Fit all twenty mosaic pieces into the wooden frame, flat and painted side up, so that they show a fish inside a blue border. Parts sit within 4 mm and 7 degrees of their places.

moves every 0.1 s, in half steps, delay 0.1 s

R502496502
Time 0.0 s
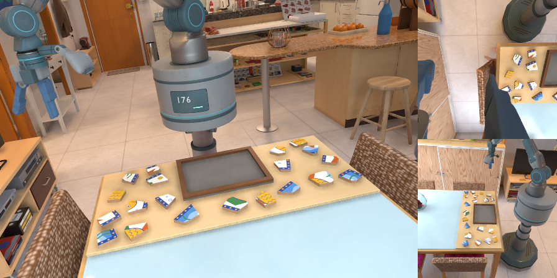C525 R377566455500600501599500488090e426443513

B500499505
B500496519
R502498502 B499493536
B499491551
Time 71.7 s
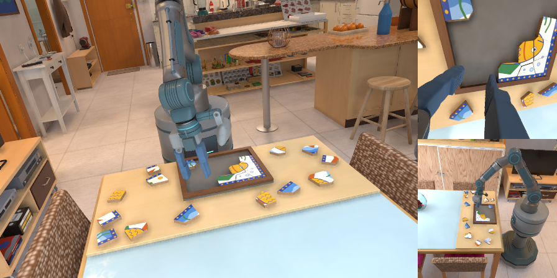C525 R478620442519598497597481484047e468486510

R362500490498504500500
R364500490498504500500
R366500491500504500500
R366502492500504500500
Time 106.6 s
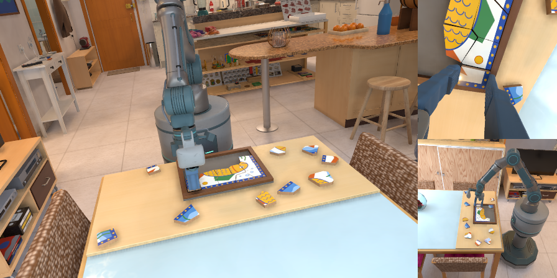C525 R473625435503599484518483403053e469487507

R498504498498500500510
R500504500
R502502502500500500505
hold
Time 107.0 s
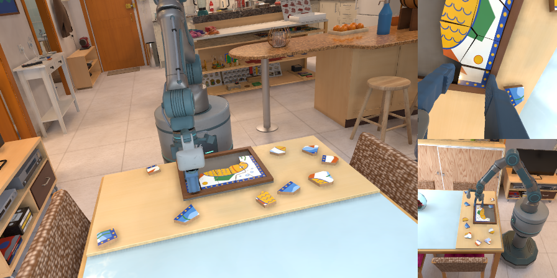C525 R472626434503598483518483403063e469488506

hold
hold
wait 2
R500492502
R500486502
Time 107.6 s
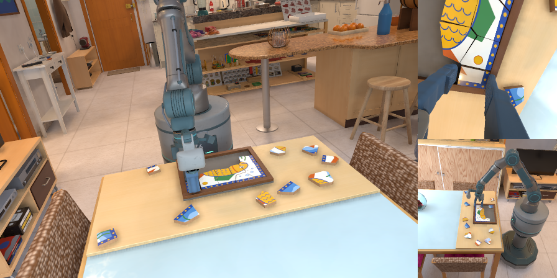C525 R472626434503599483518483403058e469488506

R500480502
R496474499500500500496
R486474489500498500500
R472478476500494500500
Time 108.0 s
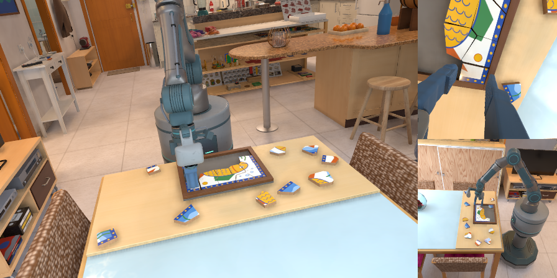C525 R472622434503599483518483403058e469487508

R449486458500490500500
R426492442500486500500
R410494428498484500500
R401496422498482499500
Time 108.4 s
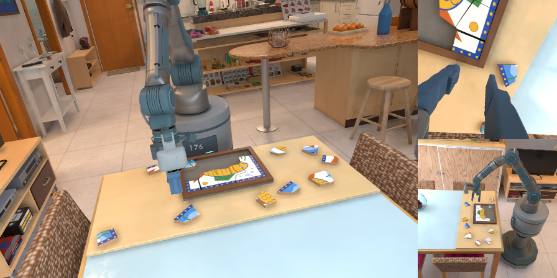C525 R459620423505599484527483405054e463489505

R399498420498482499500
R398500419497482501500
R402502420497482501500
R406504424497482501500
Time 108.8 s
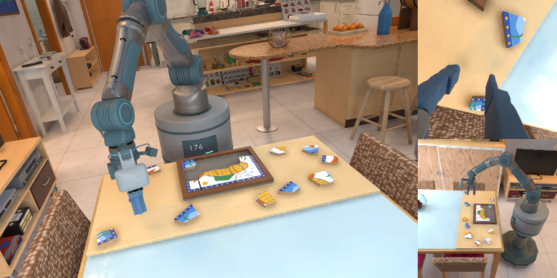C525 R436620405507598484540483410054e451501495

R422508435497486501500
R441508452497490501500
R465506472497494501500
R483502486
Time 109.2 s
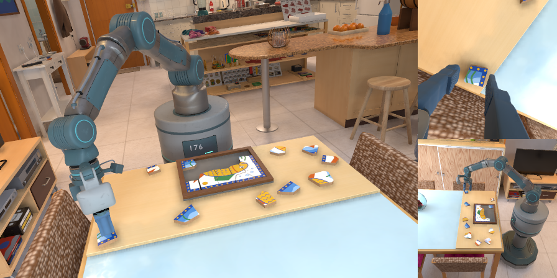C525 R421622392509598485548482414054e441516486

hold
hold
hold
hold
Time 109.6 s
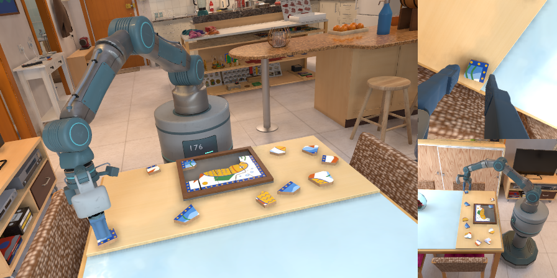C525 R419623391509598484549482415054e440519484

R502498501500498500500
R503496502
hold
hold
hold
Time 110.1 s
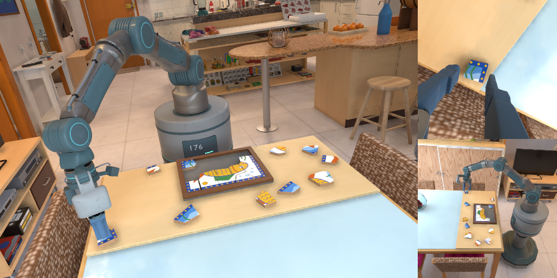C525 R419623391510598484549482415054e440519484

R502506501
R502516501
R501522503497502501500
R501520503
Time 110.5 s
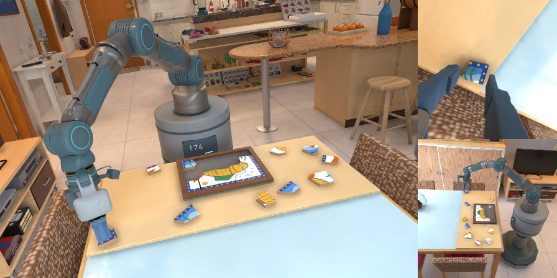C525 R419626391509598484549482415054e440520484

R501514503500500500500
R501508503
R501502503
hold
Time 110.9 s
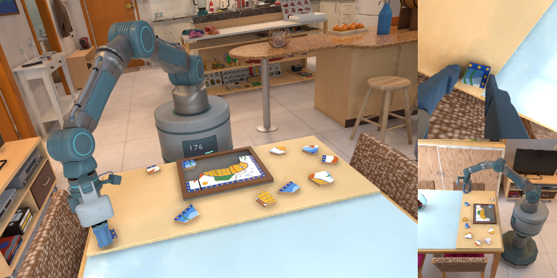C525 R419629391509598484549481415054e439522483

R501496503500500500488
hold
R502498501
hold
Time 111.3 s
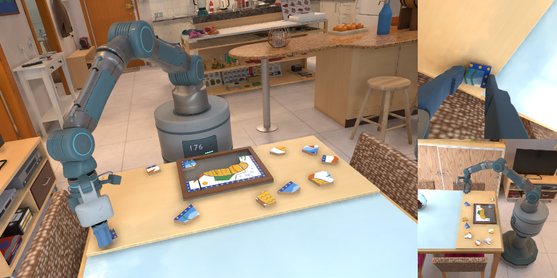C525 R419629391509598484549481415046e439522483

hold
R502498501499500502495
hold
hold
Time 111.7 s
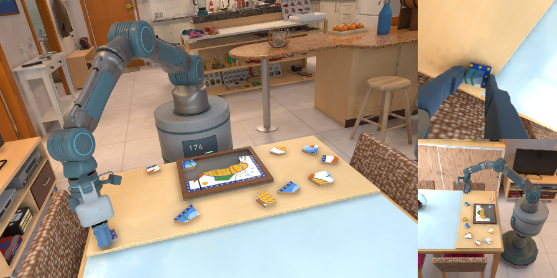C525 R419629391509598484549482415046e439522483

hold
R501490503
R502482504
R502472504
R504466505
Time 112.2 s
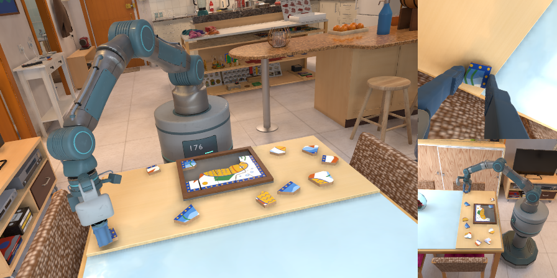C525 R419628391509598484549481415046e440521483

R513464514500496500500
R528468528500490500500
R551478547500482500500
R570488565501476498500
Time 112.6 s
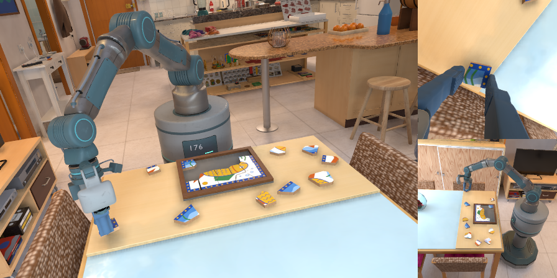C525 R422621394509598484552481417046e441514487

R584494579501472498500
R590496586501468498500
R594496587501468498500
R592498589503468500500
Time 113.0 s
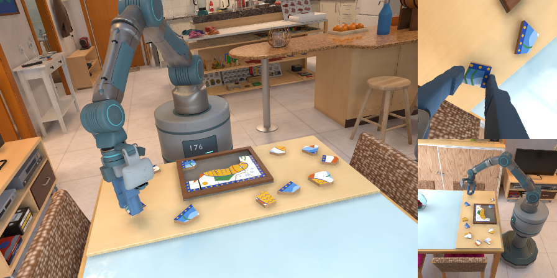C525 R440620409513598486568481429046e449501495

R594498590503466500500
R596496589502466499500
R594496588502468499500
R594498588502468499500
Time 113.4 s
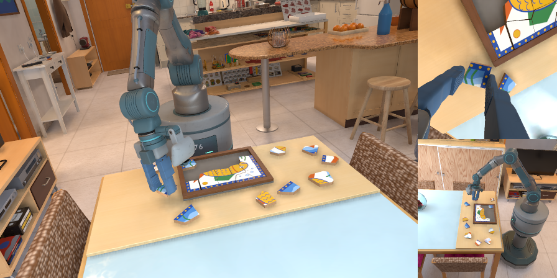C525 R460620428516598490584481448046e458490504

R596498589502466499500
R596496588501466497500
R594496588501466497500
R593498588502468499500
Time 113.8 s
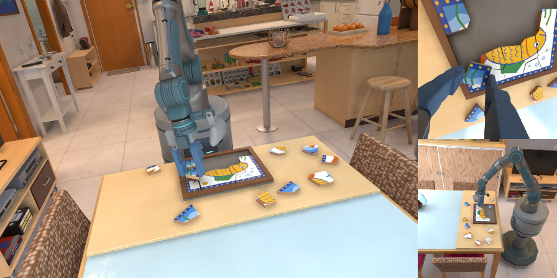C525 R480620447518598494594481471046e468483513

R594498588502468500500
R595500586502466498500
R593502585502466498500
R589506581502468498500
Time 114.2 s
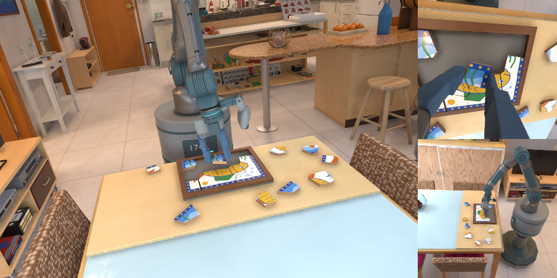C525 R501620466518598499598482495046e477478522

R575508571502474498500
R558510554502480498500
R535508532500488498500
R516504516500494498500
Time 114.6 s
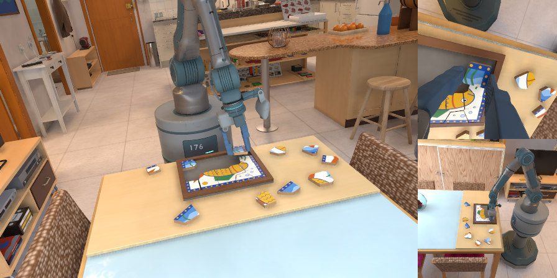C525 R517622481518598503597482515046e485477526

R505500505
hold
R500498500
hold
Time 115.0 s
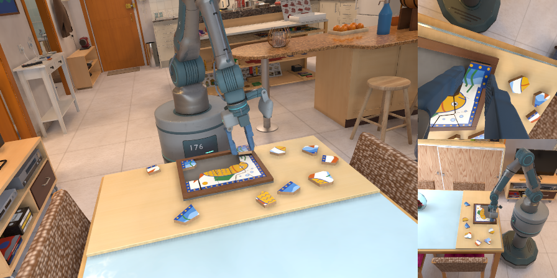C525 R519623483519598504597481517046e486478526

hold
hold
R498498502
R496498501
hold
R498498502
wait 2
R498500502
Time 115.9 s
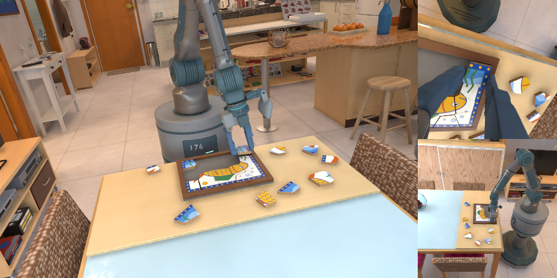C525 R519623483519598504597481517046e486478526

R498504502
R498508500498500500500
R500508500
R500506502
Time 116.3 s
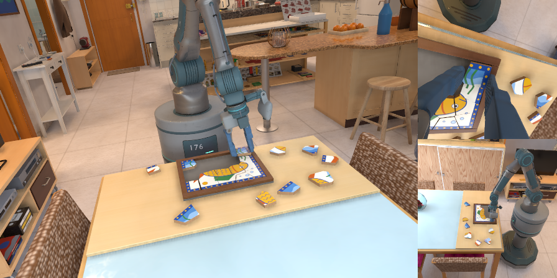C525 R519625483519598503597481517046e487478525

R499506504
R500504502500500500510
hold
R500498502500500500504
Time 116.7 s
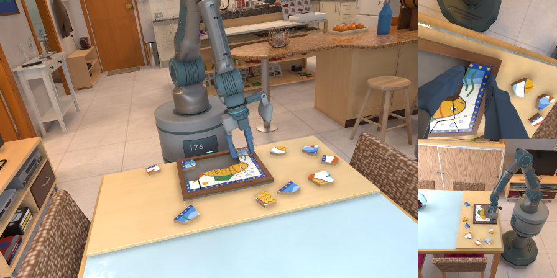C525 R519626483519598503597481517046e487479524

hold
hold
hold
hold
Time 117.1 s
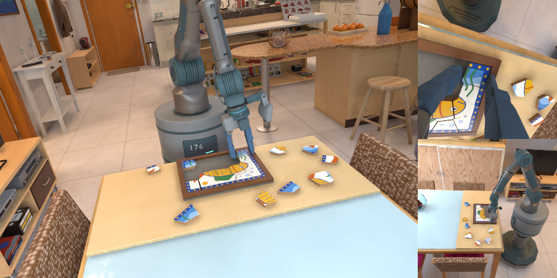C525 R519626484519598503597481517050e488479524

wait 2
R500494502
R500488502
R498480500
R498474498500498500495
R504474490500486500500
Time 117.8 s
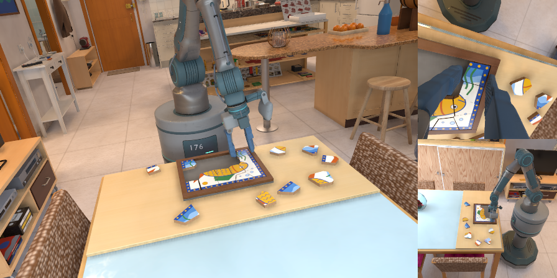C525 R519624483519598503597481517050e487478526

R508478479500472498500
R515486460500450498500
R521494443501430498500
R525498430503416499500
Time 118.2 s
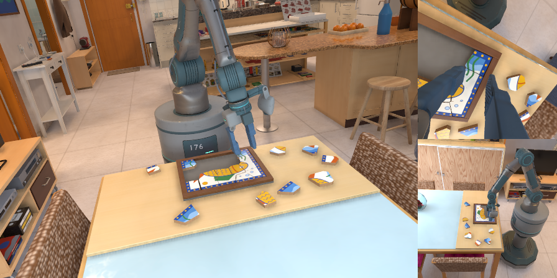C525 R521620478518598507590480538045e487479525

R527498425501406498500
R527498423501404498500
R529498424500404500500
R529498422500404500500
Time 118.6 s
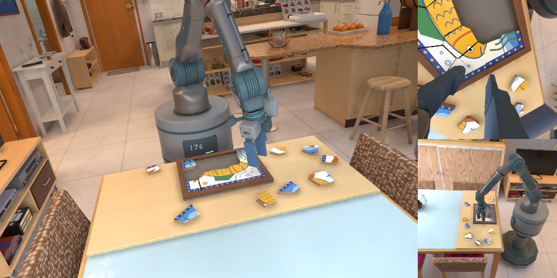C525 R527620462510598519545478586045e493489511

R528500422500404500500
R527504424500404500500
R525506428500408500500
R522508440500424500500
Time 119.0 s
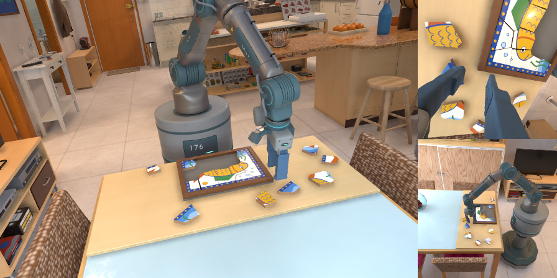C525 R533620444494597523476477594045e502502500

R516510455500442500500
R508508472499464502500
R503504487497482500500
hold
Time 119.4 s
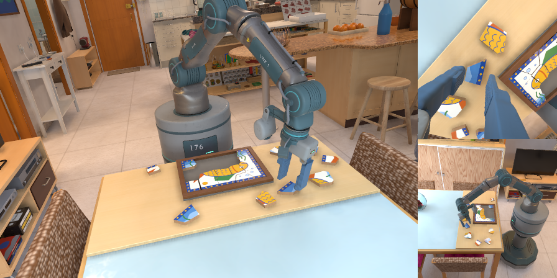C525 R537623434484597519437475573045e508512495

hold
hold
hold
R499506501
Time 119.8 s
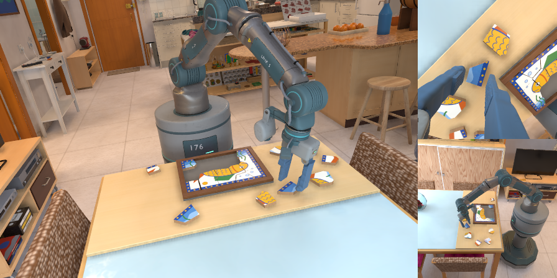C525 R537623433484597518435476572045e508512495

R499516501
R499520501
R499518501
R499512501
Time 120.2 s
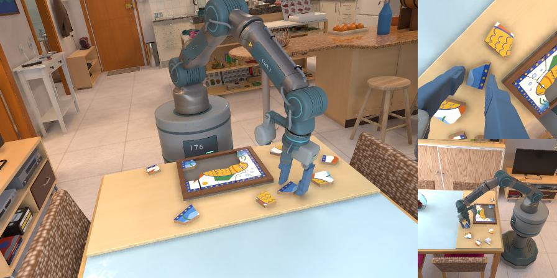C525 R537627433484597518435476572045e508514494

R497508500
hold
hold
R499500501
R499500501500500500488
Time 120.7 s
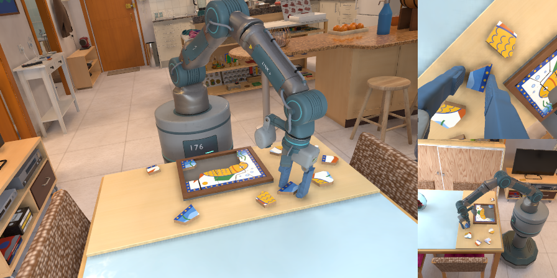C525 R537629433484597517435476572045e509515493

hold
R497500503
hold
hold
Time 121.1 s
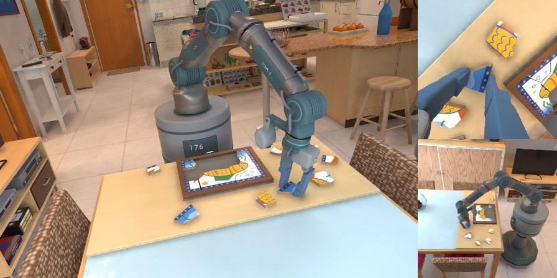C525 R537629433484597517435476572036e509515493

R497498503500500500496
hold
hold
R499492501
R499484501
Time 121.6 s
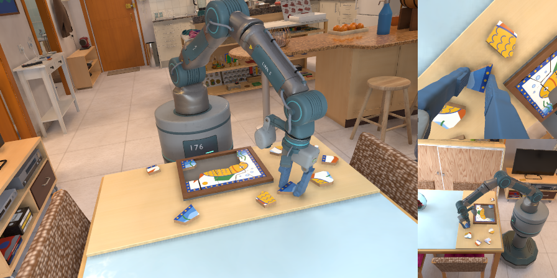C525 R537629433484597517435476572035e509515493

R499472501
R496466504
R488464516500504500500
R477468531500510500500
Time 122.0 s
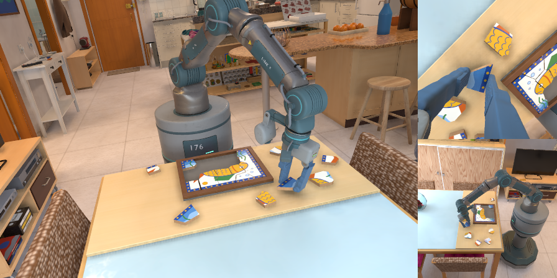C525 R537624433484597517435476572035e508513495

R459478555501516499500
R445488577503522500500
R434494593502526501500
R429496602500528500500
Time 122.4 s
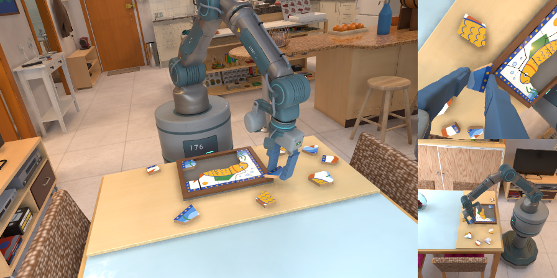C525 R530620444486597519443477579035e502501501

R427496607500530500500
R427498606502530501500
R428502603504530502500
R430506599502528501500
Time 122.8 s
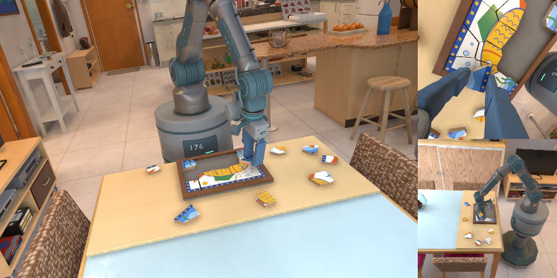C525 R514620467491597521462477590035e493487513

R441508583502524501500
R456508564502518501500
R472506538502512500500
R486504519
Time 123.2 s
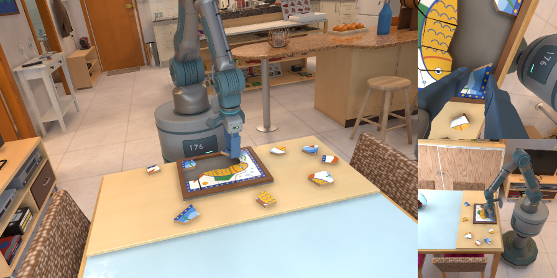C525 R502622485495597523479476595035e485480521

R494502509
hold
hold
hold
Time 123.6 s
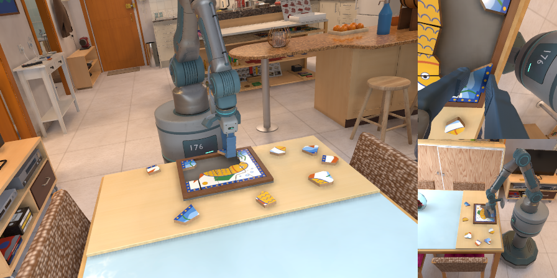C525 R500623488496597524481476595035e485480521

R500500500
R500504500500502500500
R500506500
R500508500498500500500
R502508502
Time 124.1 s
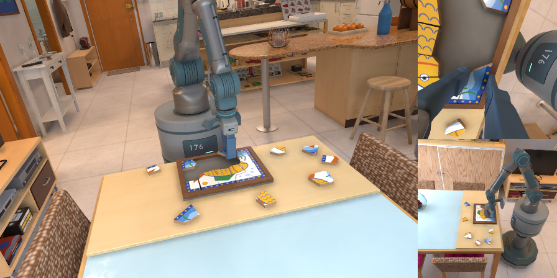C525 R500624487496597524482476595035e485481520

R501506504
R501504504500500500510
hold
R500500502500500500504
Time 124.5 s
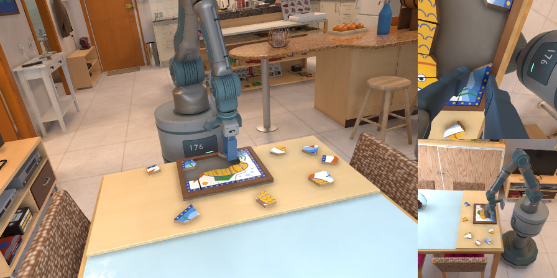C525 R500626488496597523482476595040e486481519

hold
hold
hold
hold
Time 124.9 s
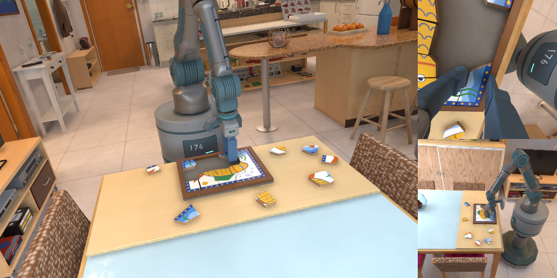C525 R501626488496597523482476595040e486482519

hold
R498492502
R498486502
R500480502
R498476500500500500514
R492474486500496500500
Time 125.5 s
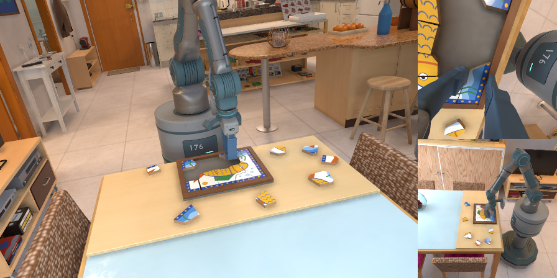C525 R500624488496597523482476595040e485480521

R484478468500490500500
R471486441500482500500
R459492417498476500500
R450496400498472499500
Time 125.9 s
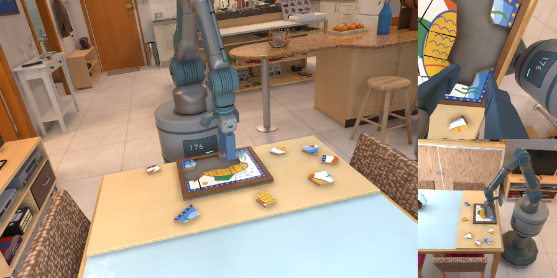C525 R497620480494597523475476594054e483480520

R446498392497468501500
R444498389496466500500
R443498388496466500500
R443500387497466501500
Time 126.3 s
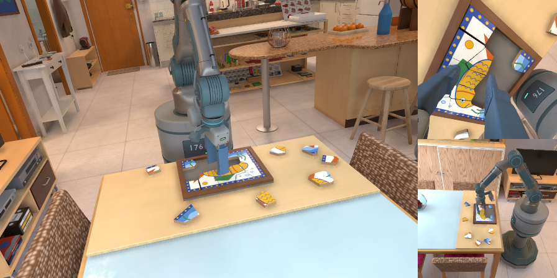C525 R486619457490597520453478586054e479487509

R444502385497466501500
R446504387496466499500
R450506394496468499500
R457508411497472500500
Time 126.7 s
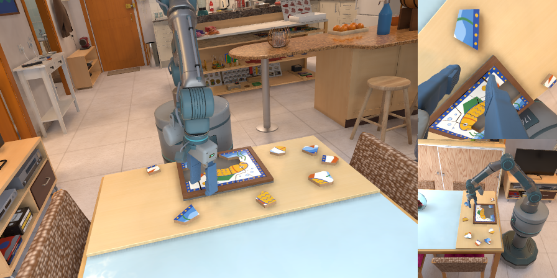C525 R473620432487598516433479571054e474497497

R468510431496478501500
R479508457496488501500
R491504482497494500500
R498500494
